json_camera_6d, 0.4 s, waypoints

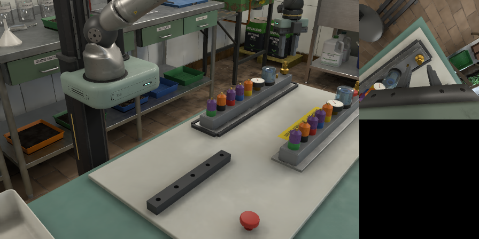R 390 -243 1280, 0 91 41, 96 -12 26, 38. Camera 542, 0 -88 -48
{"arm": {"position": [0.390, -0.243, 1.280], "rotation": [-0.281, -0.393, 0.876, 0.960, -0.117, 0.256], "gripper": 0.038}}

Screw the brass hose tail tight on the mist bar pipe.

{"arm": {"position": [0.390, -0.188, 1.313], "rotation": [-0.296, -0.457, 0.839, 0.955, -0.144, 0.259], "gripper": 0.038}}
